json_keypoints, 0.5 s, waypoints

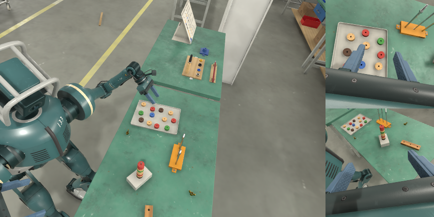R 303 -199 354, 29 82 -50, 95 -31 4, 110. L 298 541 193, 70 9 -71, 21 -98 7, 60. Base. Camera 683 -264 1045, -26 64 -72, 86 50 14
{"right": {"points": [268.6, -296.7, 414.5, 241.5, -178.5, 351.8, 364.9, -219.3, 356.5]}, "left": {"points": [214.5, 529.9, 278.8, 306.1, 502.1, 196.3, 289.7, 579.9, 190.4]}, "base": [0.0, 0.0, 0.000]}

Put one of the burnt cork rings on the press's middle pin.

{"right": {"points": [268.7, -296.8, 414.5, 241.7, -178.6, 351.8, 365.0, -219.4, 356.4]}, "left": {"points": [232.0, 604.4, 198.0, 323.1, 602.0, 110.4, 290.2, 674.8, 110.6]}, "base": [0.1, 0.0, 0.000]}
